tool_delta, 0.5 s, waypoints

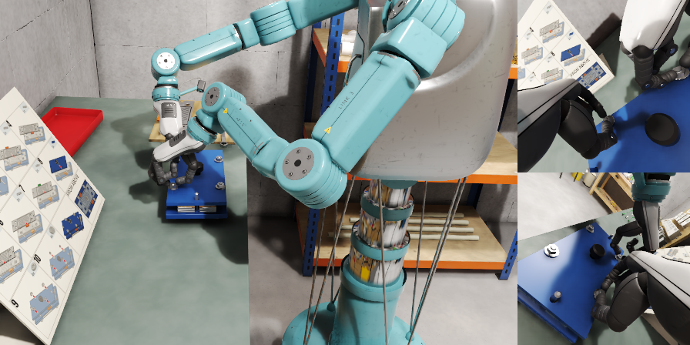R -170 576 1077, 0 100 0, 14 0 -99, 3, tips 18 34 106, 19 58 109, 6 45 63. L -157 575 952, -1 100 0, 98 1 20, 3, tips 18 -34 107, 18 -58 109, 7 -45 63. Base. Camera 635, 2 49 87, 100 -5 0

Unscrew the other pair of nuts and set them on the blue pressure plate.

R499499500500500500506t500496500i499506499m500500507 L500500501500500500507t500504500i500494499m500501507 B500500500
